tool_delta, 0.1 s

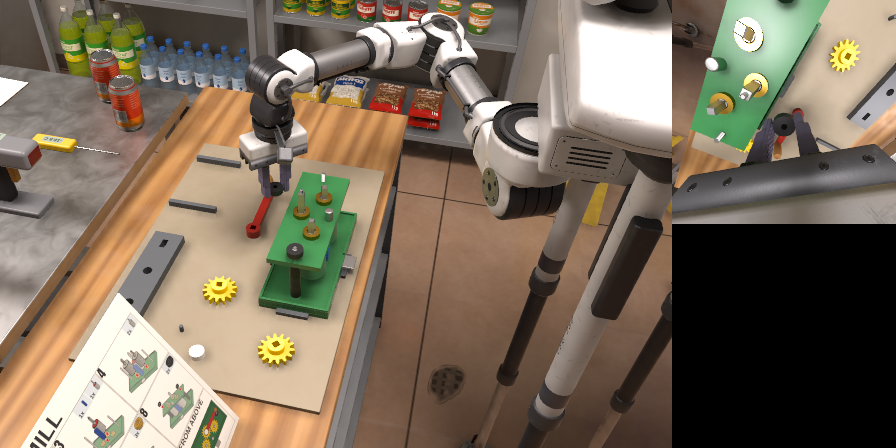R -91 769 922, -1 100 0, -86 0 -51, 28. Base. Camera 938, 2 68 73, 100 -3 0

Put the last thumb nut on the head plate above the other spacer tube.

R496472490500501464472
